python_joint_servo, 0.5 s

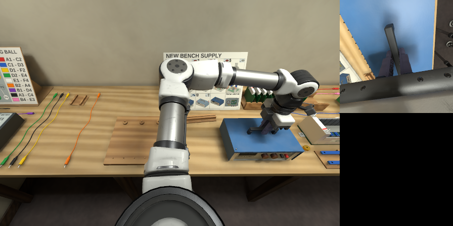R joints -3 101 93 99 79 85 -6, 597 -378 123, 0 0 -100, -100 -1 0, 14. Torso joints 670. Base. Head 0 48. Camera 249 0 610, 67 0 -74, 0 -100 0
arm.servo_j([-0.055, 1.764, 1.620, 1.728, 1.387, 1.490, -0.100])
arm.gripper.move(0.014)
torso.move(0.670)
base.move(0.000, 0.000, 0.000)
head.move(-0.001, 0.839)

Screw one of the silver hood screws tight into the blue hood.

arm.servo_j([-0.055, 1.769, 1.615, 1.726, 1.381, 1.494, -0.105])
arm.gripper.move(0.028)
